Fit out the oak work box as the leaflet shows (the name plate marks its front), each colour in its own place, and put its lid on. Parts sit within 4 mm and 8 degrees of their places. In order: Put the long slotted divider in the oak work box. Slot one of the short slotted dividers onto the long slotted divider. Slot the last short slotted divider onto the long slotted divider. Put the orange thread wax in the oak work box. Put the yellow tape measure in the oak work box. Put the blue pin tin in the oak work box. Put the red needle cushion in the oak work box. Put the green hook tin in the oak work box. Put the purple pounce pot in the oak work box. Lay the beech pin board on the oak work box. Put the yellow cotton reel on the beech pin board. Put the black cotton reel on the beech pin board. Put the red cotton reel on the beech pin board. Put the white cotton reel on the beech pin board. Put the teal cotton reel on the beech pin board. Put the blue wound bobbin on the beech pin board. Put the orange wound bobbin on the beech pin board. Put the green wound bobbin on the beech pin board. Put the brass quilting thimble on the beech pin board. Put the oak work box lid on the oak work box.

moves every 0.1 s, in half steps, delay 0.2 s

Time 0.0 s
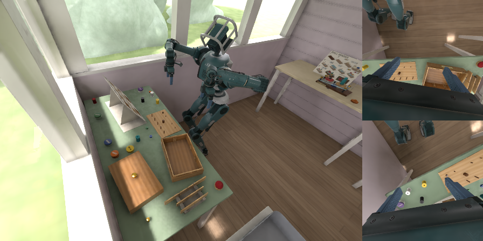C544 R492682548500600500527500404110e489637623 L554671467500600500526500404110e628626460

hold
E489500
E464500
E433500
E411499
E408499
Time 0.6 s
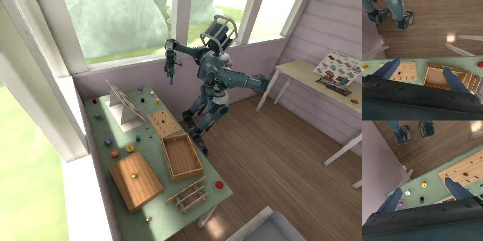C544 R492682548500600500527500404110e489637623 L554671467500600500526500403110e628626460

E427499
hold
hold
hold
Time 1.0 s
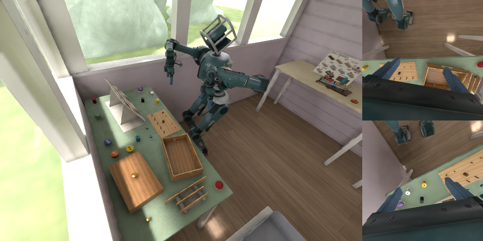C544 R492682548500600500527500404110e489637623 L554671467500600500526500403110e628626460

hold
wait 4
L496502499499500502500
L489504495498498506500
L477506492497496510500
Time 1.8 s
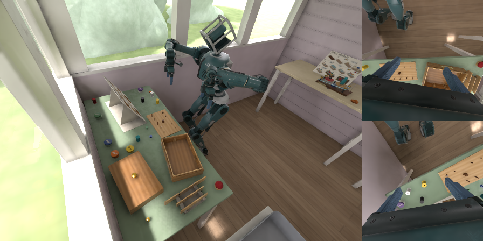C544 R492682548500600500527500404110e489637623 L554671467500600500526500403110e628626460

L468508489496496515500e493518488
L460508487495496519500e494528484
L450508486494494523500e491530481
L440506486494494529500e489534480
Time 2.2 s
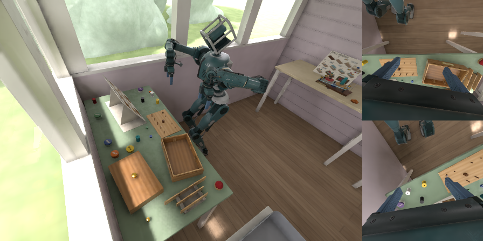C544 R492682548500600500527500404110e489637623 L549672465493600498528500404110e627628459

L429504487494494536500e489536480
L421500487493494540500e481538480
L411492490495496542500e479542478
L404484497495498548500e473546478
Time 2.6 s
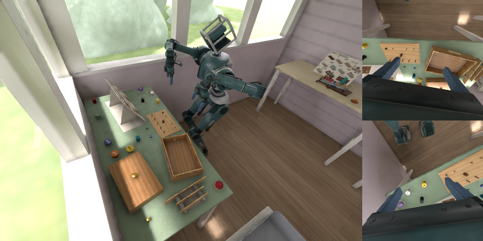C544 R492682548500600500527500404110e489637623 L536674462472596493532503405110e625636454

L396474503498502553500e473550478
L393464512497506555500e464548480
L391454520496510559500e460550481
L392446531494516561500
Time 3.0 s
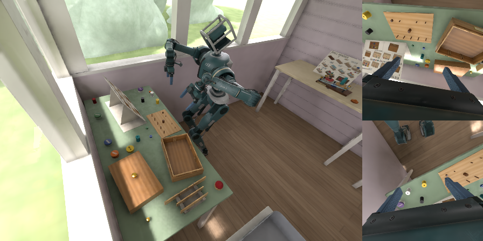C544 R492682548500600500527500404110e489637623 L515671462440579490531511406110e619646449

L398440541490524561500
Re500500500 L406442549482530559500e453538491
L416450556472534557500e452528493
L427458563463538554500e452526495
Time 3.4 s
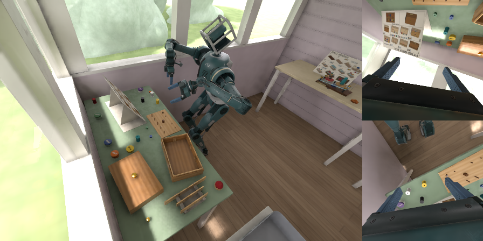C544 R492682548500600500527500404110e489637623 L492660468411545497512517402110e607659445

L440478567455538550500e457522497
L453492572448538546500e454516500
L466504578442538544500e461510500
L481510584439540548500e460504502
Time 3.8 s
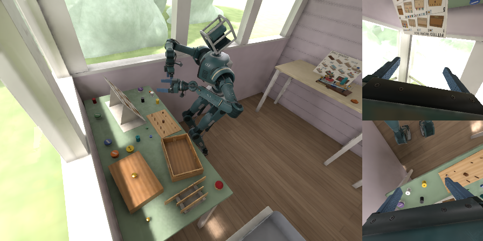C544 R492682548500600500527500404110e489637623 L474651484402505520479484404110e594665444

L502512594439544550500e466498501
L526508604441548550500e468492502
L550504607443552549500
L568506599444554545500
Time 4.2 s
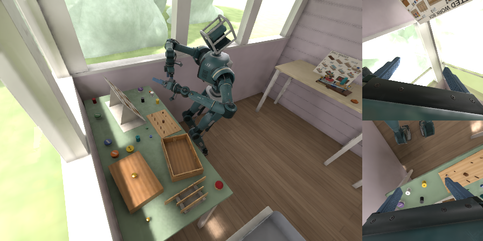C544 R492682548500600500527500404110e489637623 L472653504416488553467434432110e586665445

L578514587446554537500
L583526570447552527500
L581540551445548518500
L577552531442544513500
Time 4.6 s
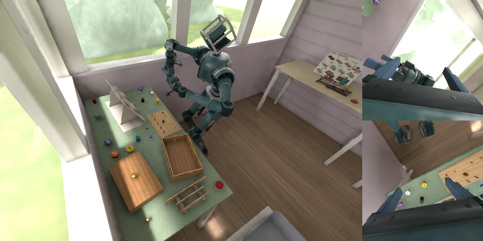C544 R492682548500600500527500404110e489637623 L485655523444492583474407474110e583662445

L567560512442536509500e500484500
L556566492441530505500
L547568473437524502500
L536566458438516500500
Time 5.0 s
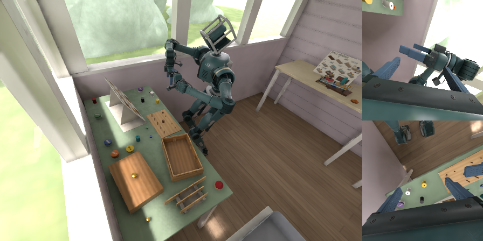C544 R492682548500600500527500404110e489638623 L504668530476532592485405529110e583656445

L525560445438510498500
L516554434440506498500
L510542426442500499500
L506532423446496500500
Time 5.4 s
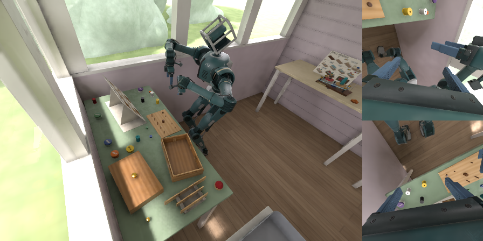C544 R492682548500600500527500404110e489638623 L511682519486571569490429570110e584652445

L502522424451492499500
L500514425454490500500
L499506429458490501500
L499498435462490502500e504484501
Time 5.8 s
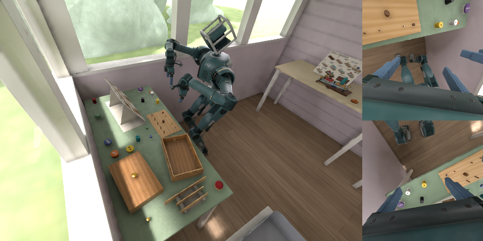C544 R492682548500600500527500404110e489638623 L512688504485590540488458590110e585650445

L499494442468488502500
L501492451473488501500
L501494459477490502500
L500492469483492502500
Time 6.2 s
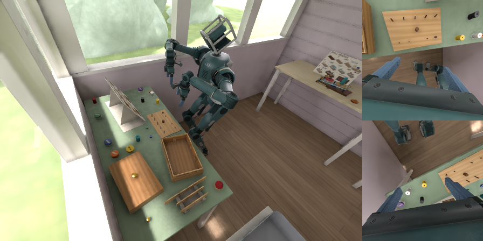C544 R492682548500600500527500404110e489637623 L512688489481598511480485597110e585647445

L500494477487494501500
L499496487
L499498496496500501500
hold
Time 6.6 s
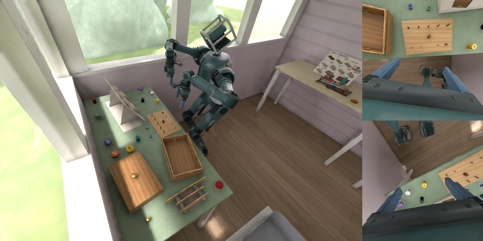C544 R492682548500600500527500404110e489637623 L512687482480598496474499597110e586647445

L500500500500500500500
hold
R500500500500500500460 L500502500500500500460
R499502498500506500460 L501510490500496500500
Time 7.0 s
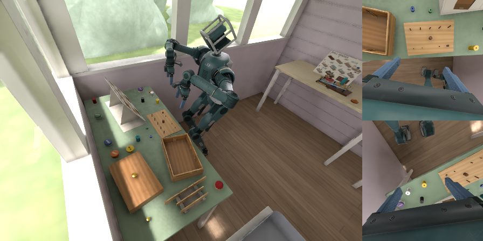C544 R492682548500600500527500404110e489637623 L512686481480598494474500597110e586647445

R497506495500512500460 L504522478500488500500
R494510492499522498460 L505540460502480501500
R491512489499532498460 L504556445502474501500
R489514489499536498462 L506560441500472500500
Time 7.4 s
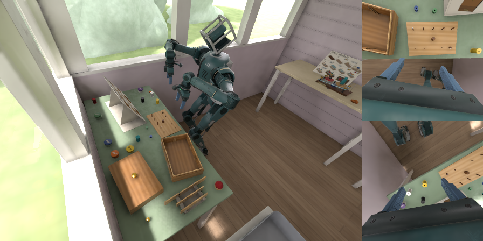C544 R491683547500600500520500402087e489638622 L512690478480598493468500595086e587648445

R491514487499536498500 L506556446500474500500
R491514489499536498500 L505542458500478500500
R489514487499538498500 L503526472500486500500
R489516487499538498500 L502514486
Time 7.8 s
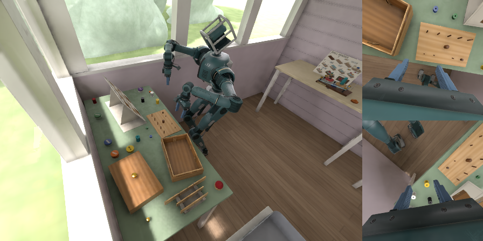C544 R489686544502600498490498401046e489639620 L514703465482598490448499586070e594654444

R489516489499536498500 L501506496500498500500
R489514489499536498500
R489514487498538499500
R489514487498538499500
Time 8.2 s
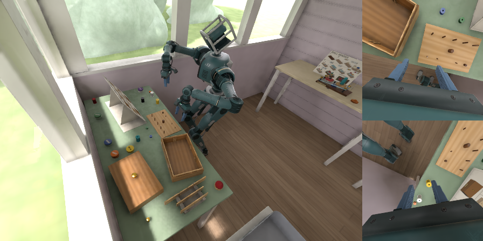C544 R486690541504600496462498408044e489641618 L514705463483598489445499584070e595654444

R491514487499536498500
R491514487499536498500
R489514487499538498500
R489514489499538498500
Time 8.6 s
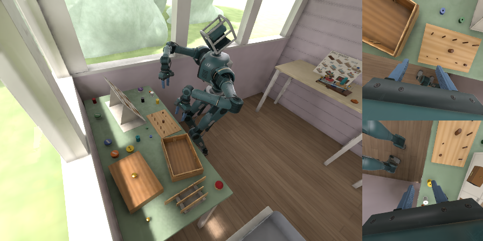C544 R484693539504600495440498420044e489642617 L514705463483598489446500584070e595654444

R489514489499536498500
R489514489499536498500
R489516487499536498500
R489516487498538499500e503498490
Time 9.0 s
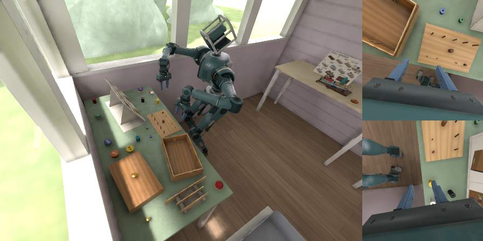C544 R482696536504600492417499444044e489643615 L514705463483598489446500584070e595654444

R489514487498538499500
R489512487498536499500
R489514489498536499500
R487516488498538499500
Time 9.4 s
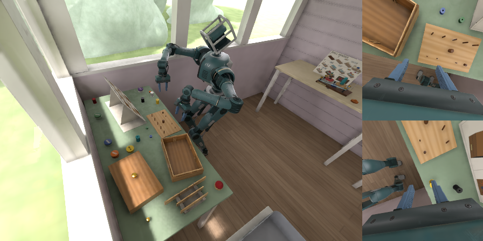C544 R479699533502599490405499470044e490644613 L514705463483598489446500584070e595654444

R487514486498538501500
R489514487498536501500
R487514488498536501500
R487514488498536501500
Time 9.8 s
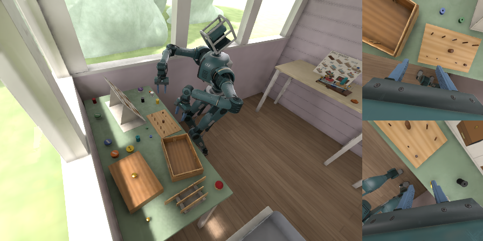C544 R477703530499599488400499498044e490645610 L514705463483598489446499584070e595654444

R489514487497536503500
R489514489497538503500
R487514488498538501500
R487514488498538501500
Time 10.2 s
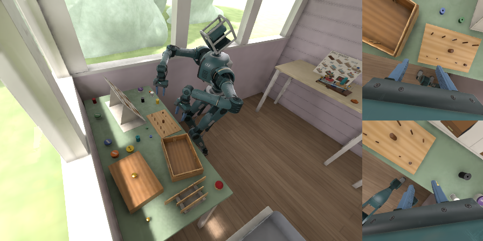C544 R474706527494599487404498527044e491645608 L514705463483598489446499584070e595654444

R487514488498536501500
R487514488498536501500
R489514489497536503500
R489514489497538503500
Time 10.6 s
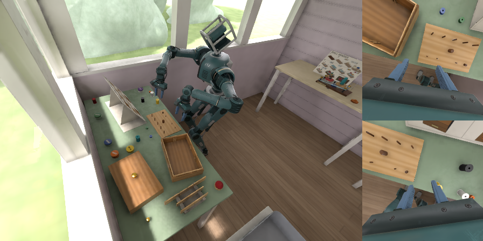C544 R471709524490599488416498553044e492647604 L514705463483598489446500584070e595654444

R486514490498538501500
R487516488498536501500
R489514489498536501500
R489514489498536501500
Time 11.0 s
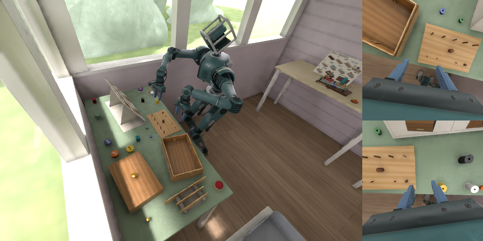C544 R468712522485598490434498575044e493648600 L514705463483598489446500584070e595654444

R488514491498538501500
R489514489498534501500
R490512491497530503500
R493508494498524501500
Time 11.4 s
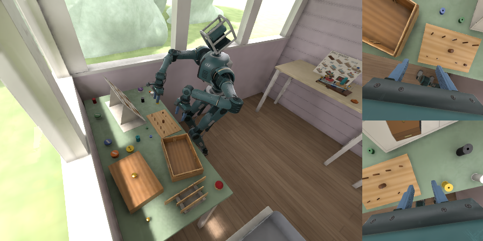C544 R466715520482598492455499589044e495650597 L514705463483598489446500584070e595654444

R495506496498516501500
R497504497499508502500
hold
hold
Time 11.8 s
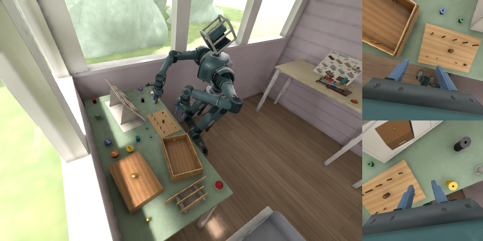C544 R464717518480598493470500595044e496651594 L514705463483598489446500584070e595654444

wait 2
B500503501
B501506501
B501508502
B501510503
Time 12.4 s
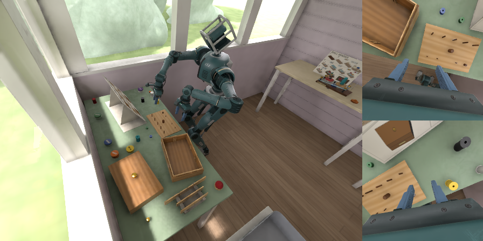C544 R464717518480598494470500595044e497651592 L515705462483598489445500584070e595654443

B502512503
B502514504
B502517505
B502519505
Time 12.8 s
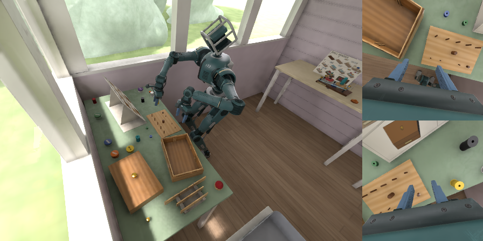C544 R466717512480598494469500595044e497651586 L516705457483598489445500583070e597654438

L501500498 B503521505
B503523506
B503525507
B503527507
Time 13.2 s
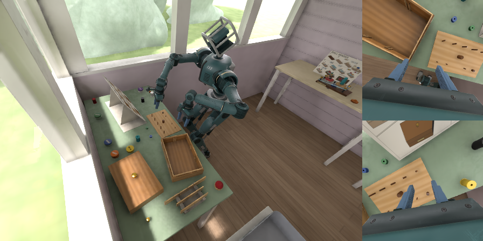C544 R468717502480598493468500595044e498651578 L519705448483598489444500583070e600654431

B504528507
B504530508
B504531509
B504533509
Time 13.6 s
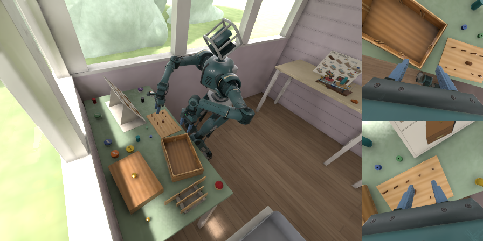C544 R472717486480598493466500594044e501651560 L524705433483598489442500581070e606654416

B504534509
B504536509
B504537510
B505537510
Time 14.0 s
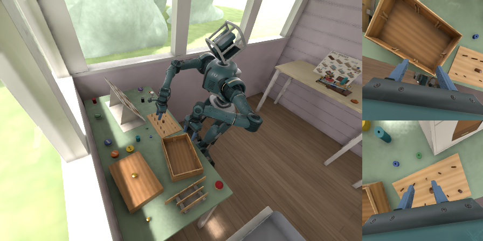C544 R476717468480598492463500593044e504651542 L531705416484598488439500579070e613654402

B505537510
B505538510
B505539510
B505540510
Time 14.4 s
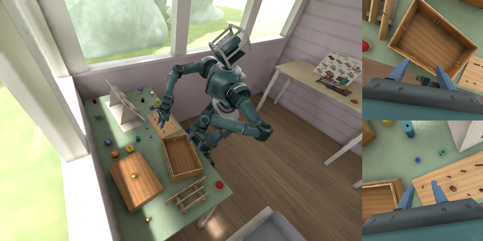C544 R482717450480598492461500592044e506651528 L537705400484598488437499578070e619654390

B504540511
B504539511
B505539510
B505539510
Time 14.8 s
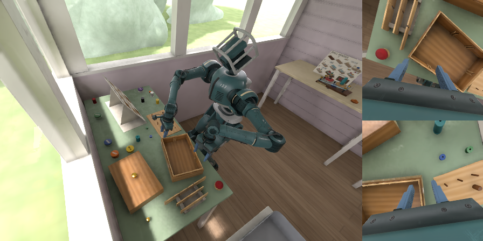C544 R490717426481598491457500590044e512651503 L547705379484598487434499575070e630654369

B505538510
B505538510
B504537510
B504536510
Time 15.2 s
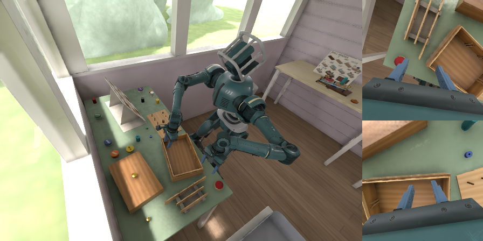C544 R496717409481598491455500589044e516651488 L555705363485598487432499574070e637654357

B504535509
B504534509
B504533509
B504531508
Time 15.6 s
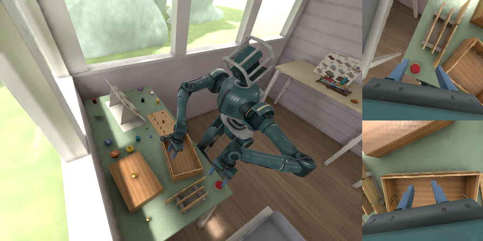C544 R505717388481598490452500588044e522651465 L565705344485598486430499571070e648654340

B504529508
B504528508
B503527507
B503525506
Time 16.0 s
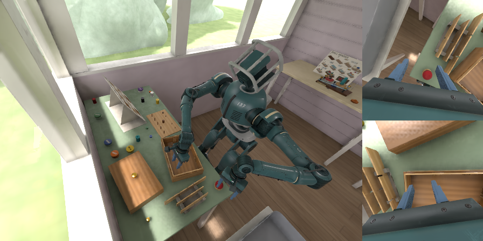C544 R511717374482598490450500586044e526651454 L572705331485598486428499570070e655654330

B503522506
B503520505
B502518505
B502516504
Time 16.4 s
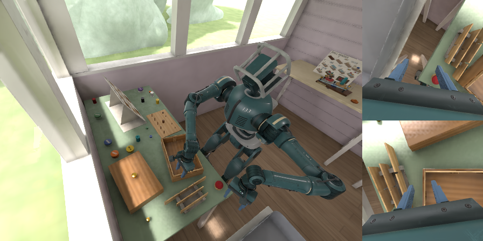C544 R517717361482598489448500585044e530651441 L579705319486598486427499568070e661654321

B502514504
B502512503
B501509503
B500507502
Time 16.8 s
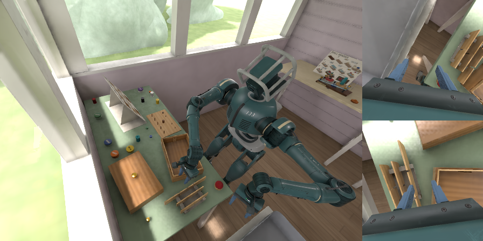C544 R521717353482598489447500585044e533651433 L583705312486598485426499567070e666654314

B500505501
hold
hold
hold
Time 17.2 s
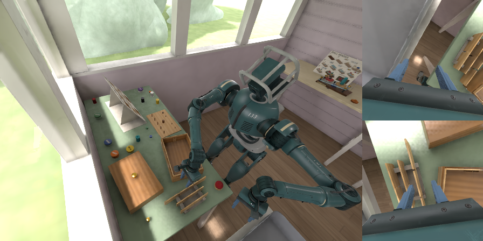C544 R523717349482598489446500584044e535651430 L586705309486598485426499567070e668654312

hold
hold
R504514493500500500476
R510528487500498500500
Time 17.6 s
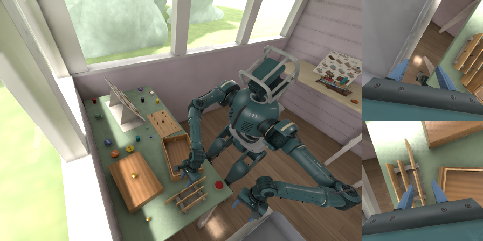C544 R523717349482598489446500584044e535651430 L586705309486598485426499567070e668654312

R513540482
R514548480500498500500
R510548487
R504542498
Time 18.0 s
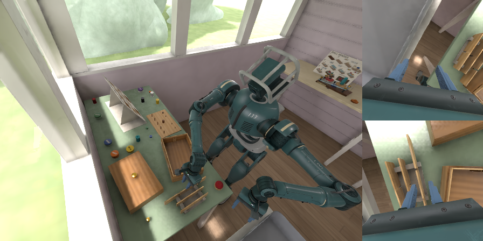C544 R525722347482598489446500584026e537655427 L586705309486598485426500567070e668654311

R500536500
R498534499
R500530500
R500524500
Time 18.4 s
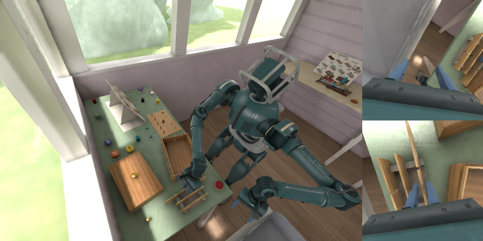C544 R526733345482598488445500584020e540662424 L586705309486598485426500567070e668654311

R500512500
hold
R500500500
R500500500500500500480
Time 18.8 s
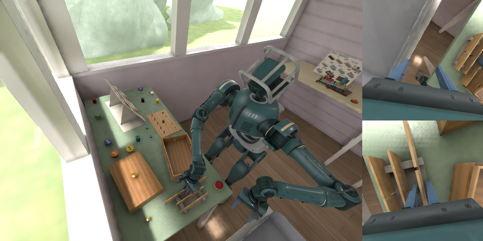C544 R526737345482598488445500584020e541664424 L586705309486598485426500567070e668654311

hold
hold
hold
hold
